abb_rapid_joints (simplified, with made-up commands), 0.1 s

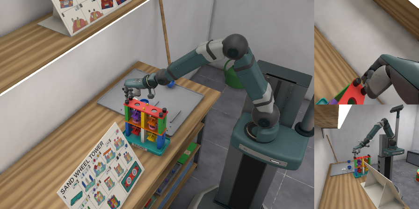R joints 81 26 109 -11 0, 173 -626 282, 5 -32 -95, 15 -93 33, 0, tips 21 44 80, 17 48 124, 6 43 74. Torso joints 674. Base. Camera 1207 85 1332, -66 -35 -66, -49 87 3
MoveAbsJ [81.1,26.2,108.7,-11.0,-0.1], v10, fine, tool0;
g_MoveTo 0.0;
Set_thumb [21.3,44.0,80.3];
Set_index [17.2,47.8,124.5];
Set_middle [5.9,43.4,74.2];
Set_torso [674.1];
Set_base [0.0,0.0,0.0];

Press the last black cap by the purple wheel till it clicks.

MoveAbsJ [80.7,27.1,109.0,-12.1,0.0], v80, fine, tool0;
Set_thumb [21.3,44.2,80.3];
Set_index [17.4,48.3,124.3];
Set_middle [5.9,43.5,74.1];
Set_base [0.1,0.0,0.0];
